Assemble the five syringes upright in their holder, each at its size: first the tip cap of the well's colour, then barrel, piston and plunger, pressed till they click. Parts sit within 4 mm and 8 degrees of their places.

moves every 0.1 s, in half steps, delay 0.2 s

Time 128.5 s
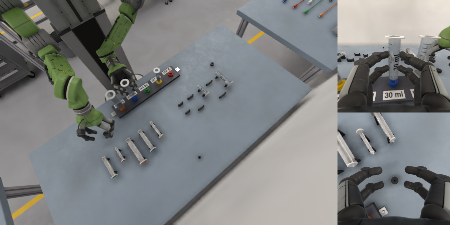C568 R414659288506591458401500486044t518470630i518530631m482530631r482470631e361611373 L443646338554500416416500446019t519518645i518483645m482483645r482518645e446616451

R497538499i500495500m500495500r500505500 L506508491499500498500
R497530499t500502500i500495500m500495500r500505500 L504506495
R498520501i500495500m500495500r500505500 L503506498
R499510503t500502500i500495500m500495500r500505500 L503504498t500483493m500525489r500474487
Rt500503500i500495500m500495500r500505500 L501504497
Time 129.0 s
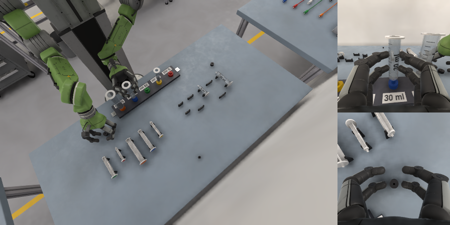C568 R413666287506591458401500486032t518476630i518524631m482524630r482476631e361612373 L444648336554500416416500446019t519518645i518483645m482483645r482518645e444617450

R499500503t500503500i500495500m500495500r500505500 L501504497
Rt500503500i500495500m500495500r500505500 L500506500
R500500500t500504500i500495500m500495500r500505500 L501510502
Rt500504500i500495500m500501500r500500499 L499518503
Rt500504500i500495500m500501500 L500524504
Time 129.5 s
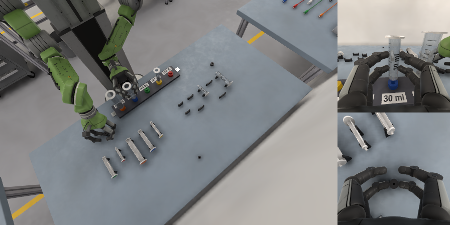C568 R413668288506591458401500486020t518480631i518516631m482517631r482483631e361612373 L444649335554499416416500446019t519518646i518483645m482483645r482518645e444617449

Rt500504500i500495500r500500499 L500526504
Rt500504500i500495500 L502524503m500526488r500475489
Rt500504500i500495500
Rt500504500i500495500
Rt500504500i500496500 L504514502
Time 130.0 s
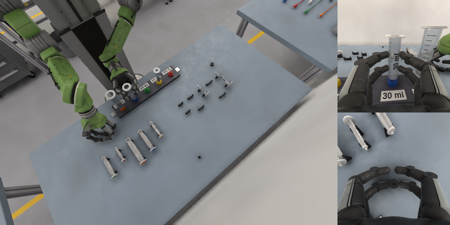C568 R413668288506591458401500486006t518487631i518509631m482518631r482483630e361612373 L444651336554498416416500446019t519518646i518483645m482482646r482517645e443618448

Rt500503500 L504510502
Rt500503500
Rt500504500
hold
Rt500499499i500498499m500499499 L502510503
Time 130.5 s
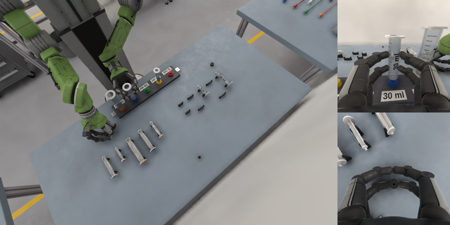C568 R413668288506591458401500486000t518492631i518505631m482518631r482483630e361613373 L444651336554499416416500446019t519518646i518483645m482482645r482517645e443618449

Rt500500498i500495497m500496498r500503499
Rt500501498
R501502497
R502502496
hold
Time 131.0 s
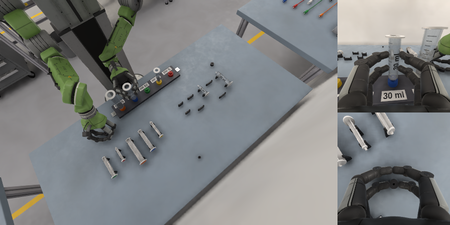C568 R413668288506591458401500486000t518491630i518504631m482516630r482483630e361613373 L444651336554499416416500446019t519518646i518483645m482482645r482517645e443618449

hold
Li500524489m500525489r500476489
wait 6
Rt500501499i500497498
hold
L501508502t500491497i500513495m500513495r500487495
L499502503500500500500t500501500i500501500m500501500r500499500
L499500503i500499500m500499500r500501500
L498500501t500501500i500499500m500499500r500501500
Lt500501500i500499500m500499500r500501500
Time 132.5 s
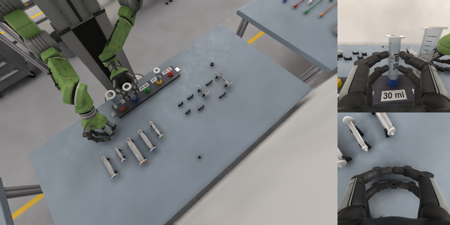C568 R414668287506591458401500486000t518491630i518504631m482516630r482483630e361613373 L444651336554499416416500446021t519519646i518482646m482482646r482518645e443618449

L498500504t500502500i500498500m500498500r500502500
Ri500498498 L492496514t500508500i500491500m500492500r500508500
L482490528m500492500
R503488501500496500500 L475466536504500502500r500506501
R512466500501492502500 L474428537509500506500r500503501
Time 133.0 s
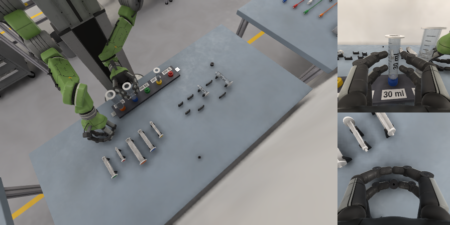C568 R414668287506591458401500486000t518491630i518504630m482516630r482483630e361613373 L444651336554499416416500446026t519522646i518479646m482479646r482521646e444617449

R526444496502484503500 L481402530513498511500t499501501r500502501
R542434493506472506500 L495396522517498513500
R553432498507464507500 L519412512524498516500
R555438513507462507500 L546442502528498518500i500500501
R553442529509464506500 L564470494529498520500
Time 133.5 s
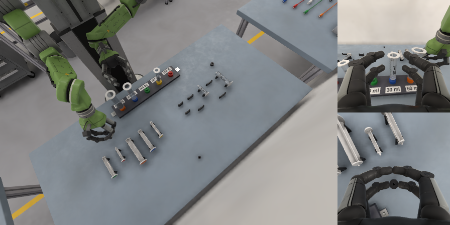C568 R419658286509592461403498474000t518491630i518504630m482516630r482483630e364610369 L438632345554511417416499445041t518529647i518471646m482471646r482528647e453612456

R548446541509464506500 L574488490530498522500
R548448548507462507500 L578500490530498522500
R544450553508462509500 L580508489530498522500
R544452557510462508500 L584516484530498522500
R545454559510462508500 L589522481530498522500
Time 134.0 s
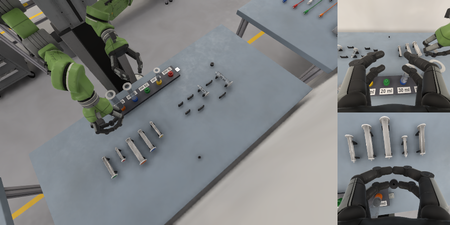C568 R434643294514595471419494442000t518491630i518504630m482516630r482483630e371604364 L456626344550544425417499444042t518529647i518471647m482471646r482529647e444606464

R542458561509464506500 L592526481530498522500
R541460564509464506500 L593528483531498521500
R536464567510462508500 L594528485532498522500
R530468568510462508500 L595528486532498522500
R519480573509464506500 L594528489532498522500
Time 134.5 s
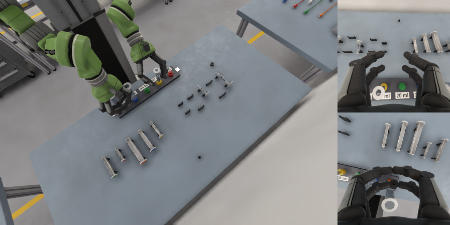C568 R445631311515597483444494417000t518491630i518504630m482516630r482483630e377597363 L480633339540571442419498442042t518529647i518471647m482471646r482529647e433606447

R507496580507464507500 L595530491531498521500
R497508572507466507500 L596532495531498521500
R493516554509472506500 L596536500531498521500
R494520532506480506500 L598540503531498521500
R495524515505486504500 L599542505531498521500
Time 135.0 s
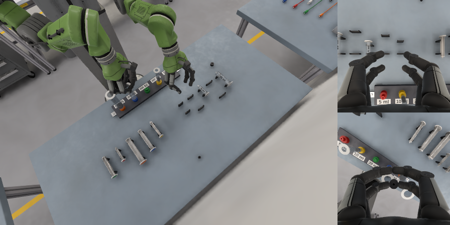C568 R450627331512599494475497403000t518491630i518504630m482516630r482483630e377592366 L505642337523592467420499440042t518529647i518471647m482471646r482529647e448601419

R498520504503490501500 L586536506529498520500
R498512501 L567528506524498516500
R498504501500498500500 L541516505518500510500
L518504503510500505500
L503500501507500503500
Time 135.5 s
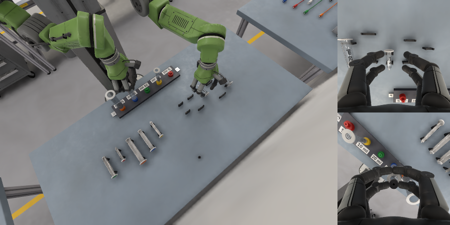C568 R449633335509600498488499401000t518491630i518504630m482516630r482483630e376593367 L529653338504600493421499439042t518529647i518471647m482471646r482529647e473588398

L498498501
hold
hold
hold
hold
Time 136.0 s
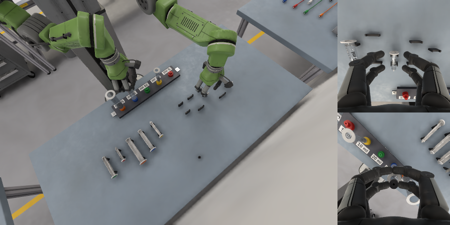C568 R449633335509600498488499401000t518491630i518504630m482516630r482483630e376593367 L532654339500600499421500439042t518529647i518471647m482471646r482529647e478584394

hold
R497498502
hold
hold
hold
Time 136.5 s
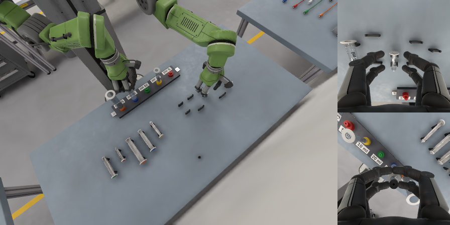C568 R449633335509600498488499401000t518491630i518504630m482516630r482483630e376593367 L532654339500600499421500439042t518529647i518471647m482471646r482529647e477584394

hold
hold
R497498502
R495498503
hold
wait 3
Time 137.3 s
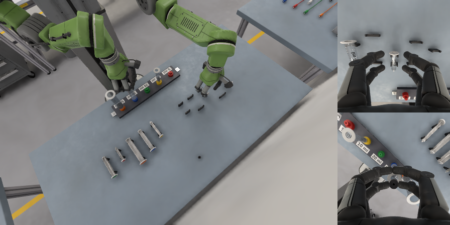C568 R449632335509600498488499401000t518491630i518504630m482516630r482483630e376593367 L532654339500600499421500439042t518529647i518471647m482471646r482529647e477584394

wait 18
R502504499501500502500 L497516499501498502500t500494500i500506500m500504501r500495500
R502508496 L497534499
R502510496 L497538499t500494500i500506500m500505500r500495500
R500508500502502499500 L498532501t500494500i500506500m500506500r500495500
R498504501 L497520502t500494500i500506500m500506500r500495500
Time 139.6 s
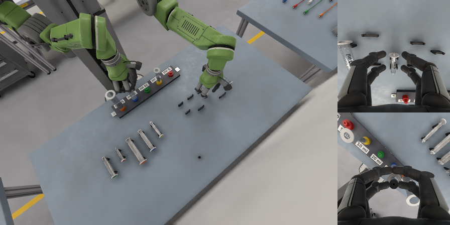C568 R449633335508600499488500401000t518491630i518504630m482516630r482483630e377593367 L532657339499600500421499438033t518525647i518475647m482474647r482525647e478585393

R498502501 L497508502t500494500i500506500m500505500r500495500
R501500502 Lt500494500i500506500m500506500r500495500
R503500501499498498500 Lt500494500i500506500m500506500r500495500
R500500500497498488500 Lt500494500i500506500m500506500r500495500
R497500502498500478500 Lt500494500i500506500m500506500r500495500
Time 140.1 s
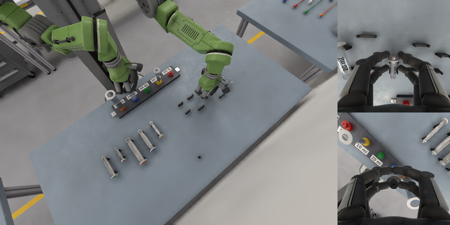C568 R450635334509600499487501401000t518491630i518504630m482516630r482483630e377594367 L531663339499600500421499438014t518514647i518485647m482483647r482518647e479586393

R492498502498502473500e451522520 L498498501t500494500i500506500m500506500r500495500
R491498501495500473500 Lt500494499i500506499m500501499r500500499
R491498501495500473500 Lt500497498i500505497m500507497r500494497
R492498502497500476500 Lt500491495i500515492m500518492r500483493
R496498500499500487500 Lt500489493i500518490m500521490r500479491
